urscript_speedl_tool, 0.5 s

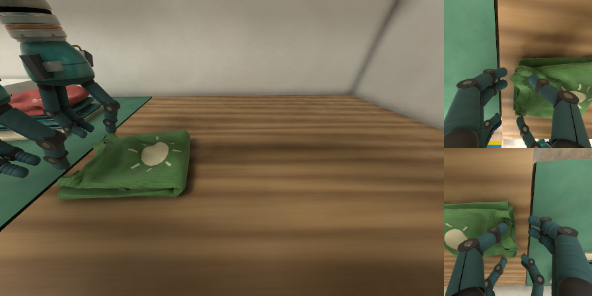R -273 146 168, 1 99 17, -100 1 -5, 34, tips 0 -26 146, 12 25 146, -12 25 146. L -263 145 277, 3 100 3, 100 -3 5, 35, tips 0 26 145, 12 -25 146, -12 -25 146. Base. Head 0 36. Camera 205, 0 58 81, 100 0 0

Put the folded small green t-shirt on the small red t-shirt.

speedl(in_tool([-0.007, 0.004, -0.065, 0.02, 0.00, 0.00]), a=5) # right
rq_move(187) # right
set_thumb([0.000, 0.000, 0.000]) # right
set_index([0.000, 0.000, 0.000]) # right
set_middle([0.000, 0.000, 0.000]) # right
speedl(in_tool([0.007, -0.001, -0.064, 0.00, 0.00, 0.00]), a=5) # left
rq_move(185) # left
set_thumb([0.000, 0.000, 0.000]) # left
set_index([0.000, 0.000, 0.000]) # left
set_middle([0.000, 0.000, 0.000]) # left
set_base([0.000, 0.000, 0.000])
set_head([0.00, 0.00])
